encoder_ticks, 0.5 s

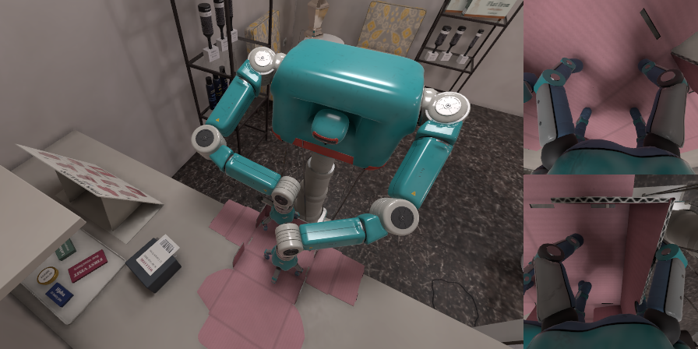R joints 62 24 -79 100 64 -85 -44, 353 -45 895, 1 -1 -100, -67 74 -1, 96, tips 0 -55 123, 54 0 123, 0 55 123, -55 0 123. L joints 59 7 -61 60 55 -85 -34, 474 16 865, 0 -1 -100, 4 100 -1, 96, tips 0 55 123, 55 0 123, 0 -55 123, -55 0 123. Torso joints 554. Base. Camera 745 63 1696, -56 -27 -79, -44 90 1
2758,2318,1149,3188,2774,1084,1547,96,0,-55,123,54,0,123,0,55,123,-55,0,123,2716,2131,1354,2731,2672,1083,1656,96,0,55,123,55,0,123,0,-55,123,-55,0,123,554,0,0,2048

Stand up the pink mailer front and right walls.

2720,2301,1121,3141,2740,1129,1526,95,0,-55,123,49,0,124,0,54,123,-55,0,123,2706,2127,1346,2718,2665,1104,1649,93,0,52,123,52,0,125,0,-54,123,-55,0,124,554,0,0,2048
